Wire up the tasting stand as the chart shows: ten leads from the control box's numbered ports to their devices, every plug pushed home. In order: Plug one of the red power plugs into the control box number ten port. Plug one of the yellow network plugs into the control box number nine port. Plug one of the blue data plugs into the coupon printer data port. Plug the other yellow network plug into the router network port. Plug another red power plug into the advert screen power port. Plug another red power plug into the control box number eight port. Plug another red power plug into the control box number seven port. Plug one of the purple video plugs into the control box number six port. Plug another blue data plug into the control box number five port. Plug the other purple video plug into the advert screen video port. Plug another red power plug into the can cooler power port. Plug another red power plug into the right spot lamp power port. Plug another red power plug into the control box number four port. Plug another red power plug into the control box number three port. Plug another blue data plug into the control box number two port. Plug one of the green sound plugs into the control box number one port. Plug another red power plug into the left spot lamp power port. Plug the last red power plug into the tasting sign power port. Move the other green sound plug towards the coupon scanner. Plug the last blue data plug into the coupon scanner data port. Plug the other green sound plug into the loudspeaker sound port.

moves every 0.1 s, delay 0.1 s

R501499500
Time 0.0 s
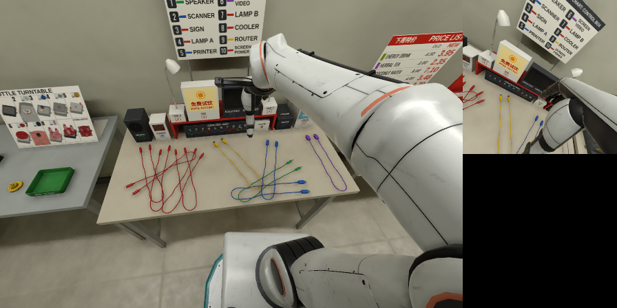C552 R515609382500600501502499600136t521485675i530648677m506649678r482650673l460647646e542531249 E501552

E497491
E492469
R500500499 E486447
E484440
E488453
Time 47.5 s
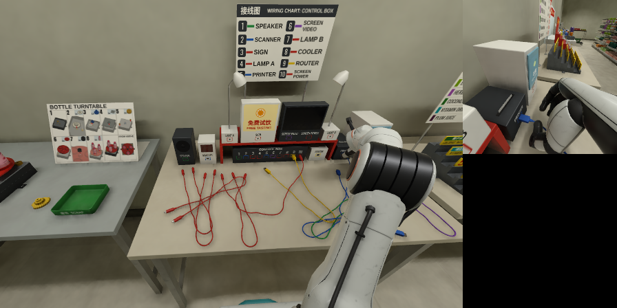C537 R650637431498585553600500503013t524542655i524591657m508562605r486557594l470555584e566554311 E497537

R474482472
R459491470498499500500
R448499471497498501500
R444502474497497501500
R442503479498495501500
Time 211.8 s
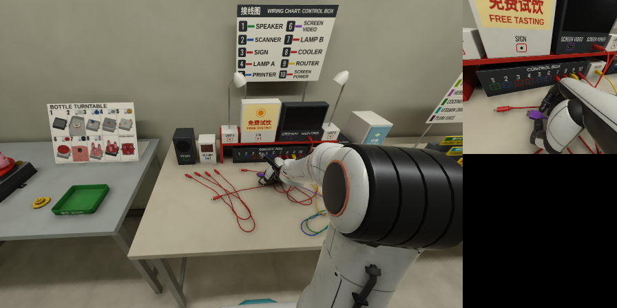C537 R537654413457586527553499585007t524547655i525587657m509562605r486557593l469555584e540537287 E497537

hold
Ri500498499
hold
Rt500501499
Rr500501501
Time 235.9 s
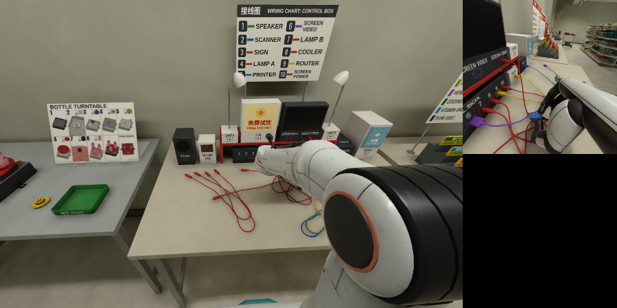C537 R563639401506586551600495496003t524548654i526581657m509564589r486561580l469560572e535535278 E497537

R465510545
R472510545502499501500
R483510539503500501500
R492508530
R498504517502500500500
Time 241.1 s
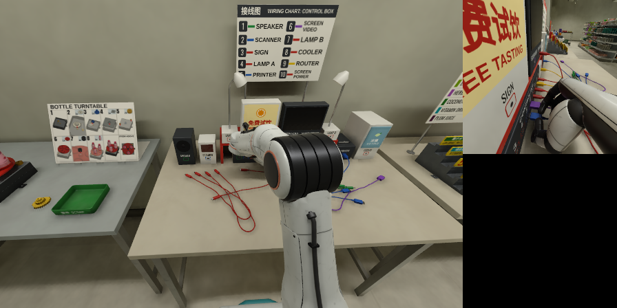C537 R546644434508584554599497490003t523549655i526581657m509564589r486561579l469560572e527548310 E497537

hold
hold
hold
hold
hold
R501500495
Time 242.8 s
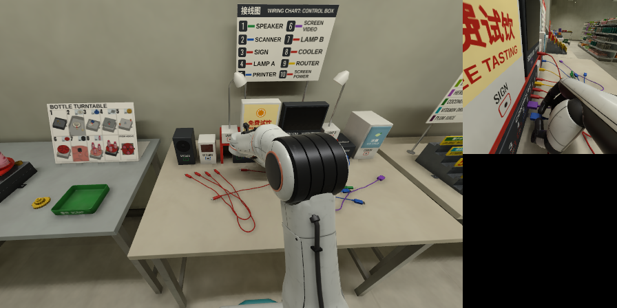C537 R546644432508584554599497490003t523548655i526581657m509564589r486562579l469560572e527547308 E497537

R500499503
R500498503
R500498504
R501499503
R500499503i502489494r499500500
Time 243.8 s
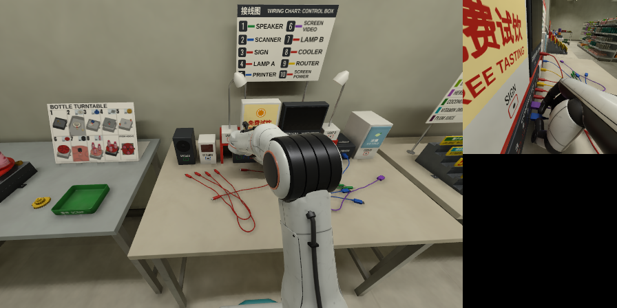C537 R546644435508584554599497489003t522549655i526581657m509564589r485562579l468560572e527548310 E497537

hold
hold
Rt503519491
Rt504522489i503477486
Rt504523488i503476485
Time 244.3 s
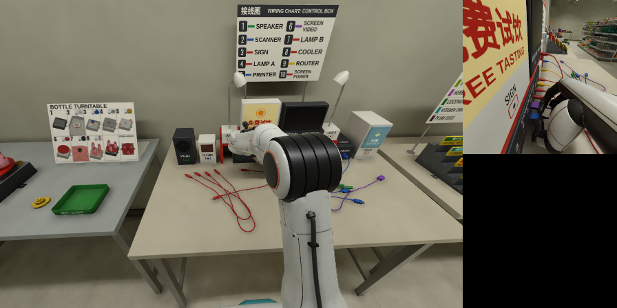C537 R546644435508584554599497489002t523549655i528581657m509564589r485562579l468560572e527548310 E497537

hold
hold
R500501502
R500501504i505476484
R500501506500500500500
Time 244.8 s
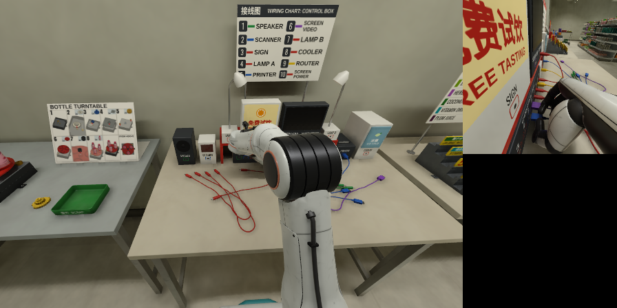C537 R546643435508584554599497489002t521549655i526581658m509564589r485562579l468560572e527548310 E497537

R500501508
R499501510
R499501510
R500501510
hold
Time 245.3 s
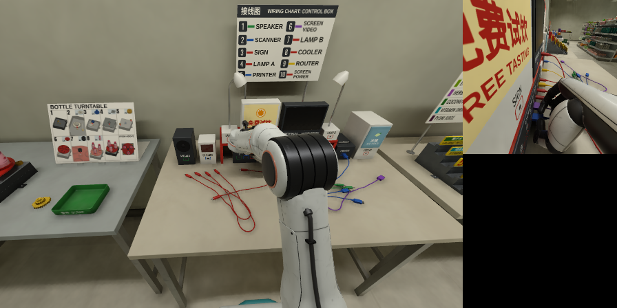C537 R546643437509584554599497489001t519550654i527581658m509564589r485562579l468560572e526549312 E497537

hold
hold
R500500501t505515493i502484491
R500499498t501504498i500496498
R500498497t500499500i500501500l500500501
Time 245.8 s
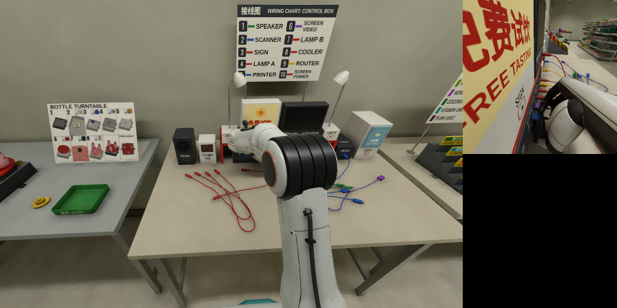C537 R546643438508584554599497489002t519550654i526581658m509564589r485562579l468560572e526549312 E497537

R499498498t500499500i501502500l500500501
R499497498t500498500i500502500l501500500
Rt500497500i500502500l501500500
Rt501494500i499508499m500499504r500499502l501499502
R500499499t503496500i499507499m500499508r501497508l502496504
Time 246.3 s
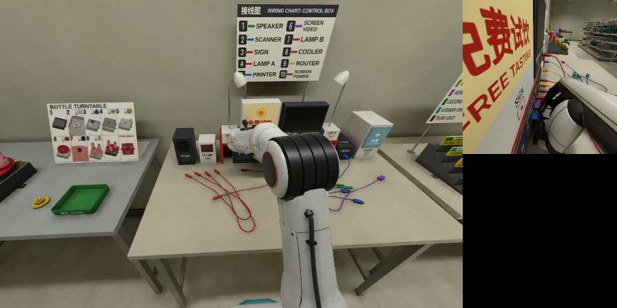C537 R545643437508584554599497489006t519547654i526584658m509564589r485562579l468560572e526549311 E497537

R500499499500501500500t504498500i499504499m500499508r500498506l502495506
Rt504500501m500500509r500498509l500499506
R501499500m500500508r500498507l500500505
R501498499t501498501i499502500m500499507r500498506l501500503
R502494495t500495500i498506500m500500503r500500503l501500502
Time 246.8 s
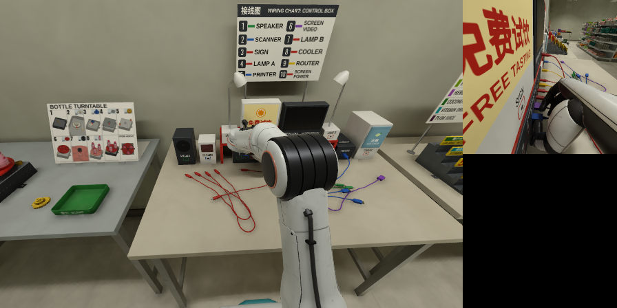C537 R545643437509584554599497489012t524543655i525590657m509562603r486557591l469556581e526549311 E497537

R502490490500499500500i499505500m500500502r500500502l501500503
R503488484499495501500
R504489480499491502500
R505489478499489503500i500499500l500500501
R506488477499490502500
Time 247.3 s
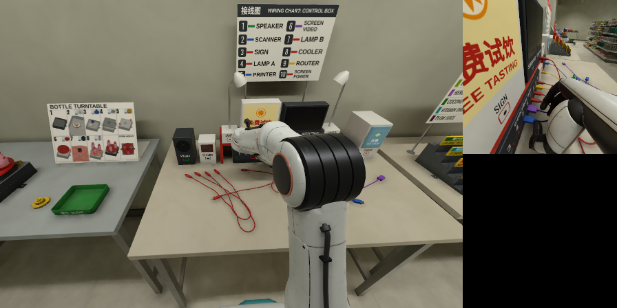C537 R546638431504584554600498496019t524539655i524596657m509562605r486557594l470556584e529544303 E497537

R512486473
R518485467499502500500
R529489461498507499500
R538495458496510498500
R543500458494512498500
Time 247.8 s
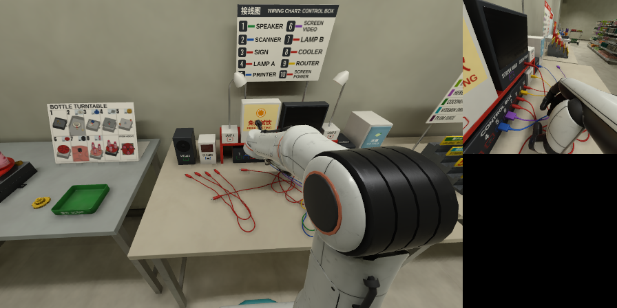C537 R556632412502585552600499499019t524538655i524595657m509562605r486557594l469556584e534537285 E497537

R544501459494513497500
R546501464494514497500
R550501467494516498500
R553502475495517498500
R556502482495518497500
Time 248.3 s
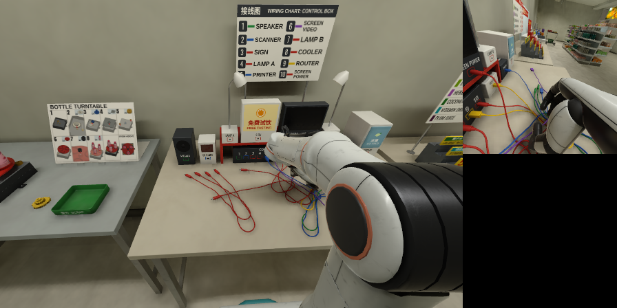C537 R582633392516590541596495474019t524538655i524595657m509562605r486557594l469556584e536535277 E497537

R560502489495519498500
R561501494496519498500
R560501496497519498500
R561502497498519498500
R562502498499518498500
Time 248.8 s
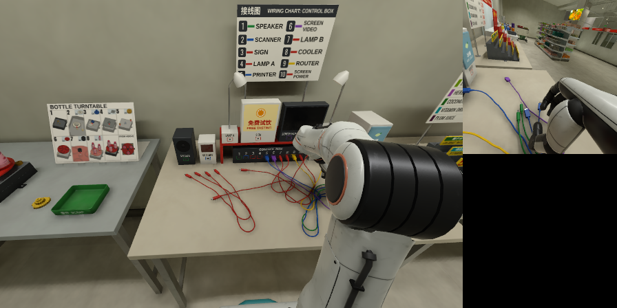C537 R615634386529592528583491444019t524538655i524595657m509562605r486557594l469556584e542539290 E497537

R562502500500517497500
R560502506501516497500
R559504514502515497500
R554506523504513497500
R550507530505512497500
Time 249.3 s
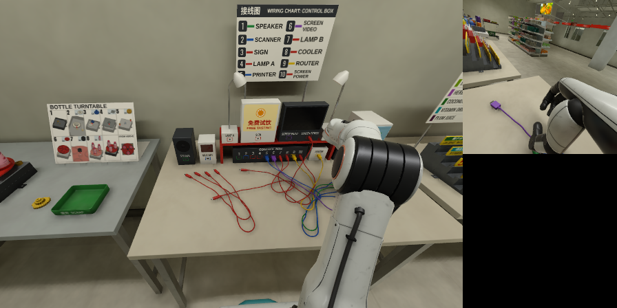C537 R648635390538591519562490422019t524538655i524595657m509562605r486557594l469556584e557550309 E497537

R546507533506510496500
R540508533507507496500
R535510530508506496500
R531513527508506496500
R525519519506505497500
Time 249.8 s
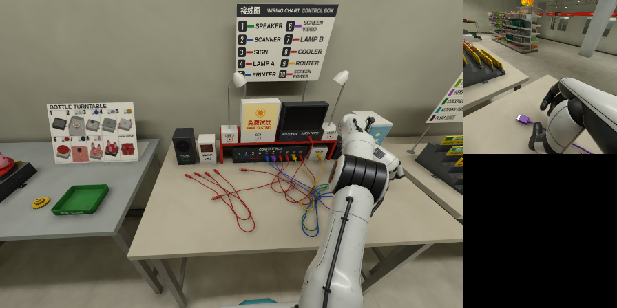C537 R670640407545587521548497412019t524538655i524595657m509562605r486557594l469556584e572575329 E497537

R519525510503503498500
R511519504
R503507502501500499500
hold
hold
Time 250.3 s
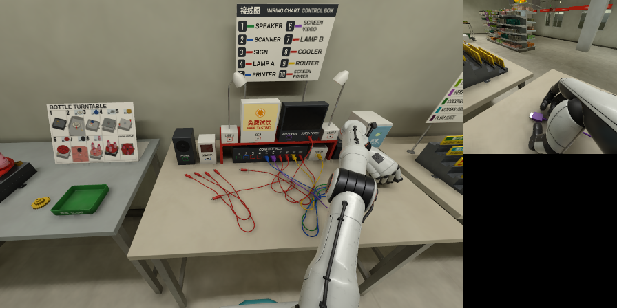C537 R677648411547585522543499410019t524538655i524595657m509562605r486557594l469556584e578591335 E497537

hold
hold
hold
R498498500
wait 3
R500500499
R501500497
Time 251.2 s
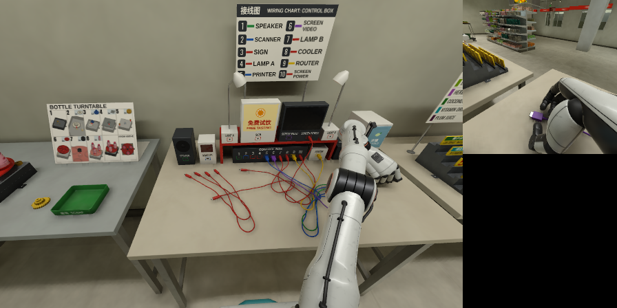C537 R677648411547585522544499410019t524538655i524595657m509562605r486557594l469556584e577591335 E497537

R501501495501501499500
R501501495
R501501496
R501501496500501500500
R500501496
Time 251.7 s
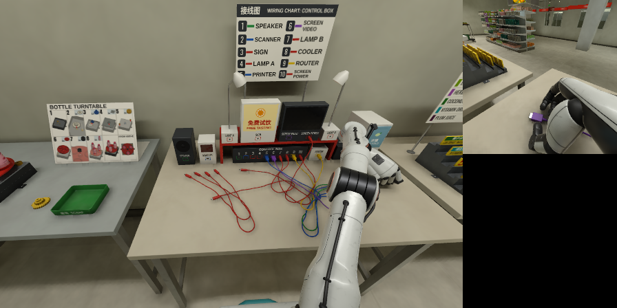C537 R678649410548585523543500410019t524538655i524595657m509562605r486557594l469556584e577590335 E497537

R500502497
R500501498
R499502498
R499503498
R499502499
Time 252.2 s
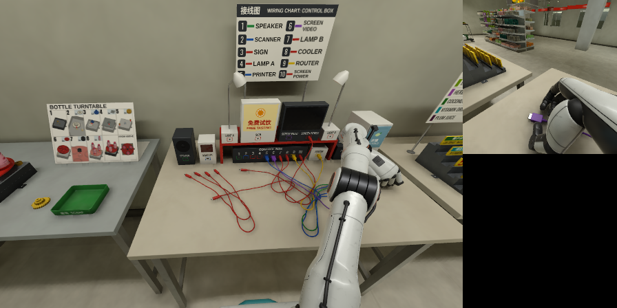C537 R679651409548585522542500409019t524538655i524595657m509562605r486557594l469556584e578589334 E497537

R500502499
R500502499
R499503499
R499502499
R499499499
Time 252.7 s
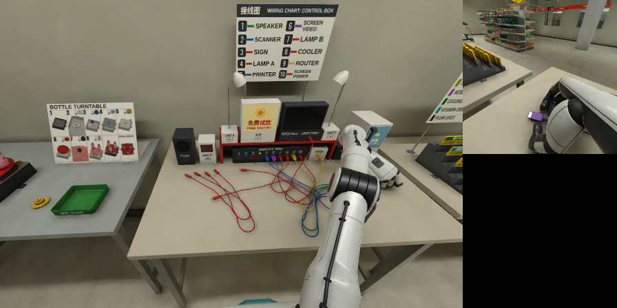C537 R679653409548585522542500409019t524538655i524595657m509562605r486557594l469556584e578590334 E497537

hold
hold
Ri500501500
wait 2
R498499499t500501500i500499500
R498500499t500505500i500495500
hold
Ri500495500
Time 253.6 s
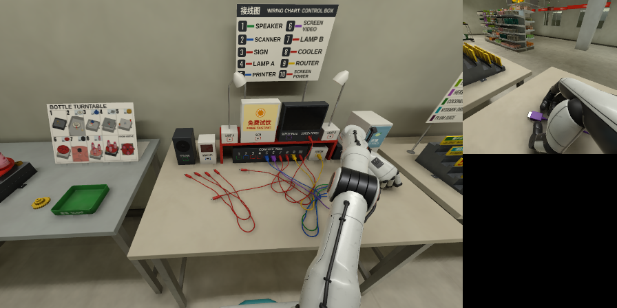C537 R678653409548585522542500409015t524541655i524592656m509562605r486557594l469556584e578589334 E497537

Rt500502500i501495500
Ri501495500
Rt500502500i501495500
Rt500503500i500495500
Rt500504500i500495500
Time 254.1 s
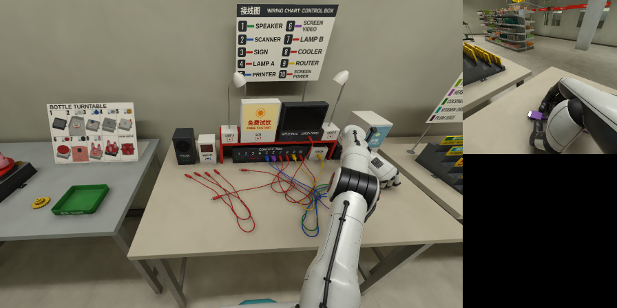C537 R678653409548585522542500409008t525544655i526585657m509562605r486557594l469556584e578589334 E497537

Rt500501499i500498499
Rt500505498i501495497m500500497r500500497l501500498
Rt501509496i502491495m500499495r500500496l501501496
Rt500507498i501494497r500500496
Rt500503499i500497499m500500495r500500496l501501496
R499497499m500500495r500500496l501501497
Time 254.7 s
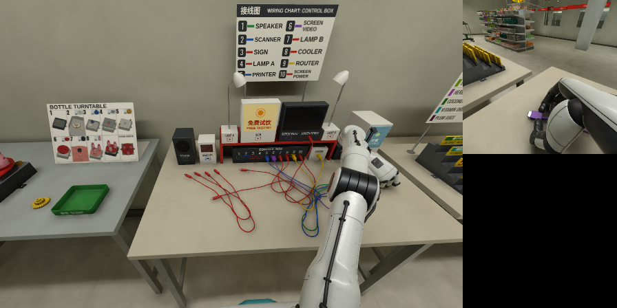C537 R678653409548585522542500409005t525546654i526583656m509561601r486557590l470556581e578590334 E497537

R498486498501500499500r500501496l501501497
R496473495501499499500t500506498i501495498m500500496r500501496l500501497
R488466487499497500500i501494498m500500496r500501496l500501497
R479468477497495502500m500500496r500501496l500501497
R471474469495493503500t500507498i501492497m500501496r500501496l500501497
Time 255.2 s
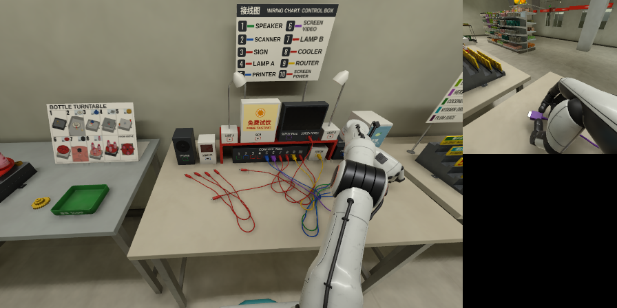C537 R676644406548584523544500410005t524546654i525583657m509562594r486558584l470558576e575580331 E497537

R467480465493493504500t501509497i502491496
R461484464493492504500t501510496i502491495m500502498r499502498
R457485466494491504500t501511496i502490495
R451485472495489504500i502489495m500501499r499502499
R446485480496488504500
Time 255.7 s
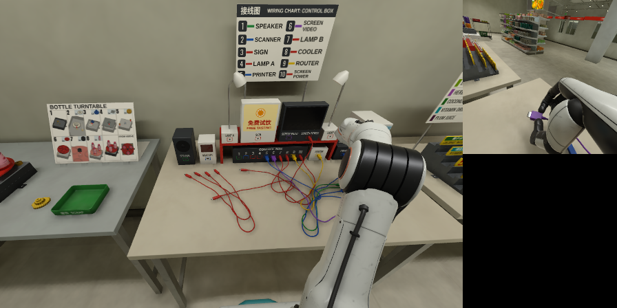C537 R654633387539589522560494420006t524546654i526583657m509564589r486560580l469559573e562553312 E497537

R444485491497486503500
R443485499498485502500
R442485503500484501500
R443486505501483501500
R443486507502483502500
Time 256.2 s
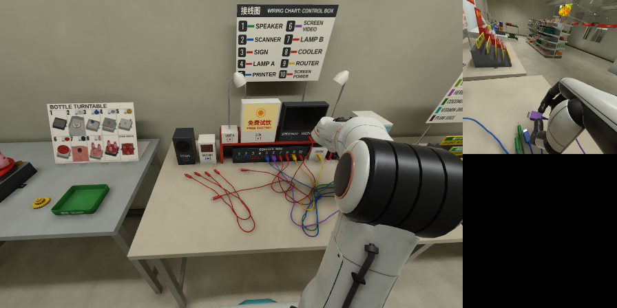C537 R623626385530591530580493441006t524546654i526583657m509564589r485560580l469559573e546539292 E497537

R446486510502483502500
R448486518503483501500
R450487526504483501500
R454489533504483502500
R458490539504484502500
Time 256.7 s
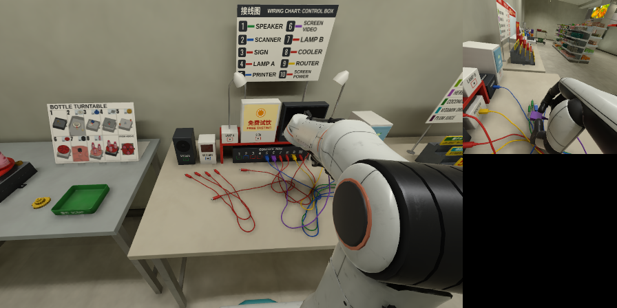C537 R594619394518589542595496468006t524546654i526583657m509564589r485560580l469559573e538535277 E497537

R462490544504485501500
R464492546504486501500
R468495548504487501500
R473498549504489501500
R483502543504492501500
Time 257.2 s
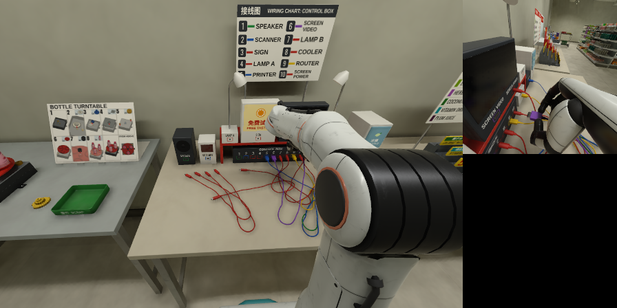C537 R574616419506587550600497493006t524546654i526583657m509564589r485560580l469559573e537537284 E497537

R493504534503495501500
R498503521t502511496i501489494r500501499
hold
hold
Rt502510496i502491495l500500499
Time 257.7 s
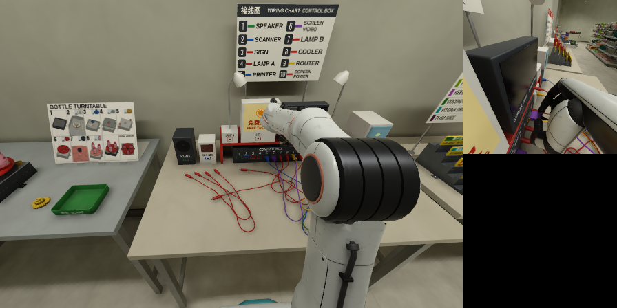C537 R570617431502585552600498498006t524546654i525583657m509564589r486561579l469559573e536540294 E497537

R501499500t501506498i501494497
Rt501505498i501495497
R501499499
R502499499
hold
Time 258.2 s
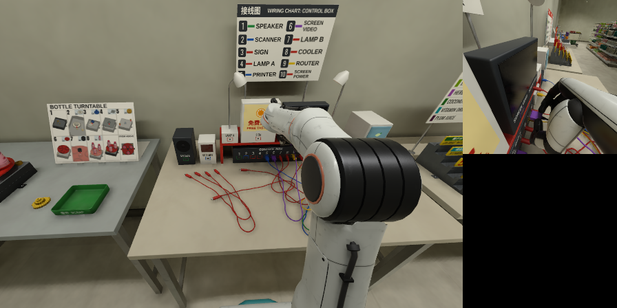C537 R571617431502585552600498498006t525546654i525583657m509564589r486561579l468559572e536540294 E497537

hold
hold
R500499505501500501500t501506498i501494497l501500501
R500498509502500501500t501508497i501492496
R500498508t501509497i502491496
R499498504
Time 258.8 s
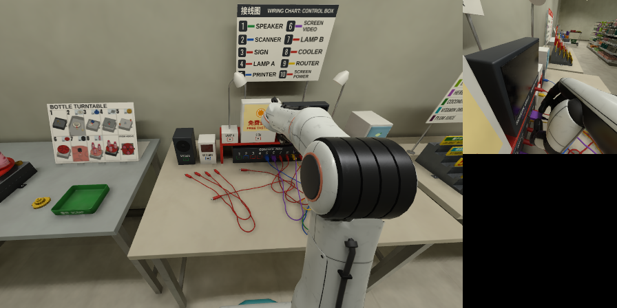C537 R571617433502585553600499498006t525546654i525583656m509564589r486561579l469559572e536540296 E497537

R499499503
R500499503501500500500
R500499503
R500499504
R500499503t502510496i502489495
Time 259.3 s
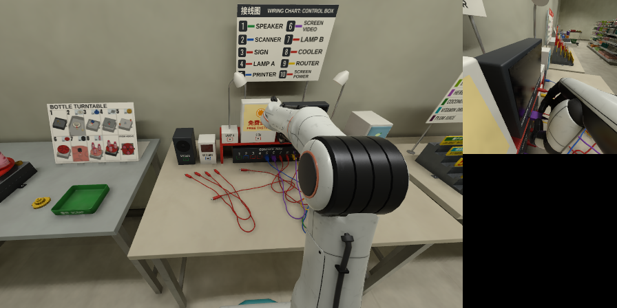C537 R571617436502584554600499498006t524546654i526583657m509564589r486561579l469559572e536541298 E497537

Rt503512496i502487494
Rt503514495i502486493
Rt503516494i502484492
Rt503518492i503482490
Rt504519492
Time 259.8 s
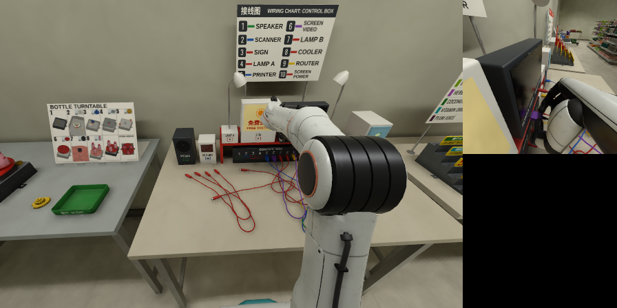C537 R571616436502584554600499498006t524547654i525583657m509564589r486561579l469559572e536541298 E497537

Rt504521491i504479488
Rt505522490i505478487
hold
R499499503i502477486
R500499504500501500500
R499499505
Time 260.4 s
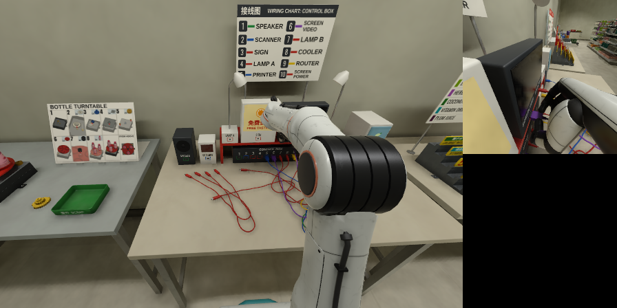C537 R571617436502584554600499498005t524547654i525583657m509564589r486561579l469559572e536541298 E497537

R498499507
R498499508
R499499508500501500500
R499498508
R499499510t504522489i505477487
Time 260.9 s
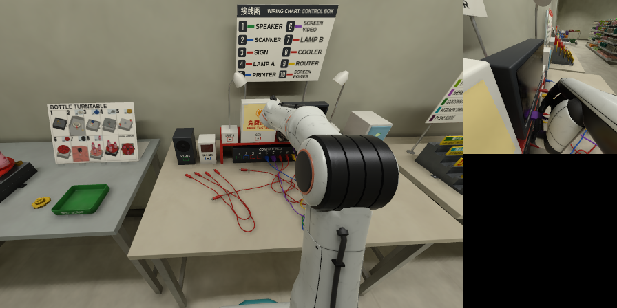C537 R570616438502584554600500497005t524547654i525584657m509564589r486561579l469559572e536542301 E497537

hold
hold
Rt506521490i505478487
R500499503t503510496i502489495
R500499499500500500500t501500500i500499500
R500500499t500499500i500501500
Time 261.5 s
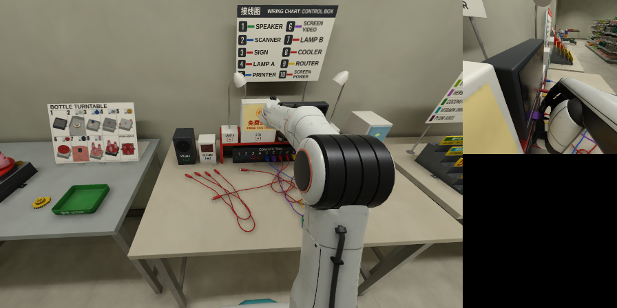C537 R570616439502584555600500496005t521547653i525584657m509564589r486561579l469559572e536542301 E497537

Rt500498500i500502500
Rt500498500i500502500
R500499499t500497500i500503500
Rt501493500i499509499m500498507r500499502l500500503
Rt502494501i499508499m500497510r500497509l500499505
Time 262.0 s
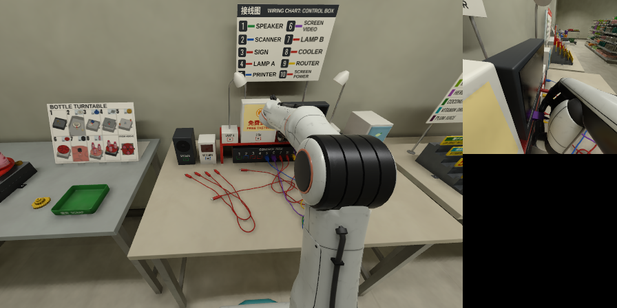C537 R570616438503584555600500496009t521545654i525586657m509564589r486561579l469559572e536542301 E497537

Rt502497501i499505500m500498511r500498506l502496506
Rt502500501m499500509r500498509l501497507
Ri500499500r500499507l500500504
Rm500501504r500498505l500501504
Rr500500503l501500502
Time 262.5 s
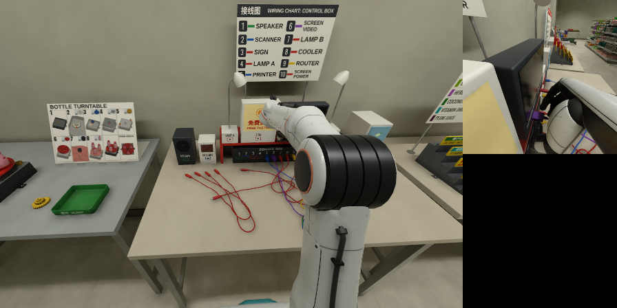C537 R570616438503584555600500496017t523539655i524595657m509561604r486558591l469556581e536542301 E497537

R500499498r500500501
Rl501499501
Rl500499501
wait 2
R501492494t500501499i500498499
R502486488t501507498i501493498m500500497r500500498l501501498
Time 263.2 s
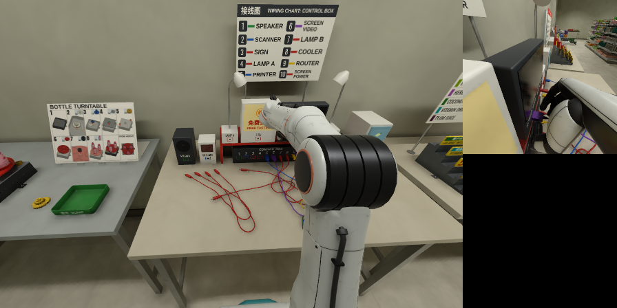C537 R570616438503584555600500496017t524540655i524594657m509562605r486557594l469555584e536542300 E497537

R502485482500497500500t500501499i500498499m499500500r500500501l501500500
R502488479499495501500t501507498i501494498m500500498r500500498l501500498
R502489478498494501500t500498501i500502501m500500502r500500501l500500502
R500491479498493500500t500501500i500497500m501500500r500500499l501500500
R490500480499492498500t500497502i499503502m500500502r500500501l500500502
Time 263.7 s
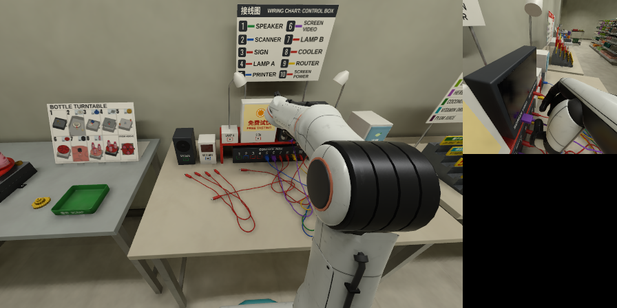C537 R571610429499584554600500502009t525545653i525589655m509562603r486557592l470556583e537538289 E497537

R478510482499490496500r500500501
R469518488501484493500t500498501
R465521494503478492500
R462523496504474493500
R460523497504473495500
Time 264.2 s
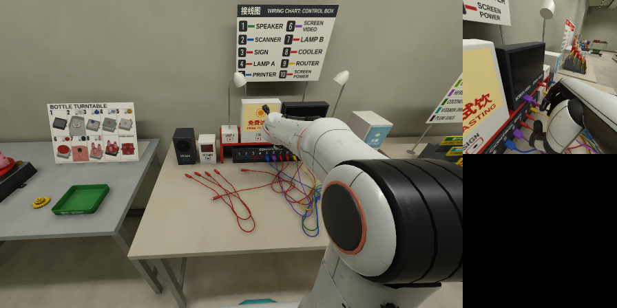C537 R558616422493584553595490528013t524542655i524591657m509562605r486557594l470555585e536535277 E497537

R459524498503473497500
R458526498502472499500
R458525499500472502500
R459525500498473503500
R468521501497478503500
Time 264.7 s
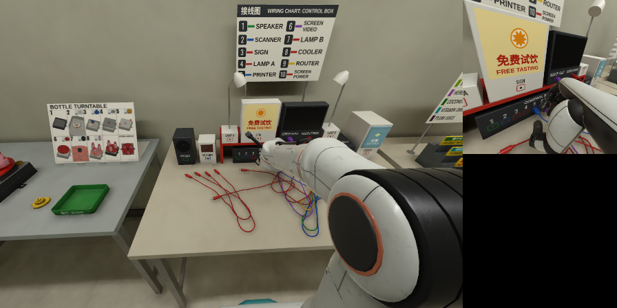C537 R534630421472584547568483571013t524542655i524591657m509562605r486557594l470555585e536535275 E497537

R477517501496484503500
R482513502496486503500
R483515503496487503500
R485522505494487503500
R488526507493488502500
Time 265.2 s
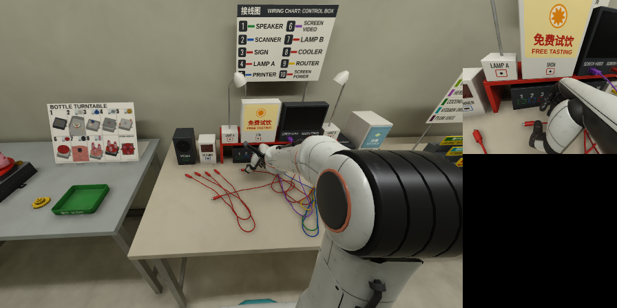C537 R519641421456585528542492590013t524542655i524591657m509562605r486557594l470555585e537537285 E497537

R495518505495493501500
R499504502
R501497500
hold
hold
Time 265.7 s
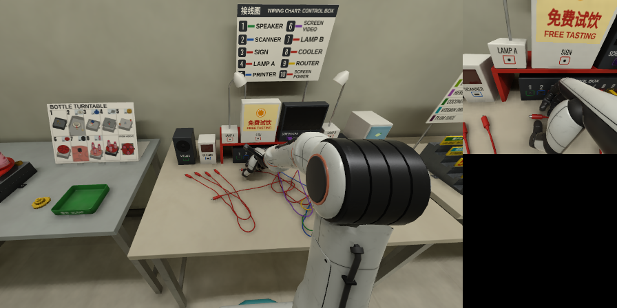C537 R516649422452586517532499595013t524542655i524591657m509562605r486557594l470555585e537539293 E497537

R501500501501503500500
R501501503501506500500
R500502503500508500500
R500502503500508500500
R501502503500507500500
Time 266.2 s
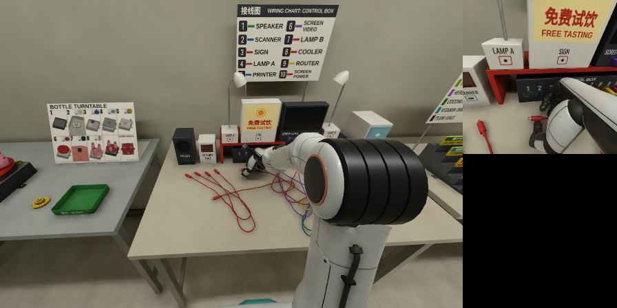C537 R516650423453586521539499592013t524542655i524591657m509562605r486557594l470555585e537539293 E497537

R501502503500507500500
R501502502
R500503500
R500503499
R500503499
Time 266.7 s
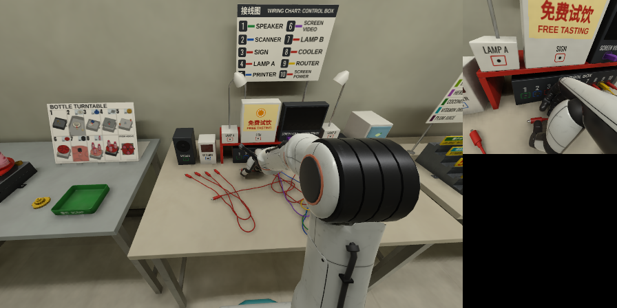C537 R516651425455586525547499588013t524542655i524591657m509562605r486557594l470555585e536540294 E497537

R501503499
R501503500
R501502500
R500502500501500500500
R500503499
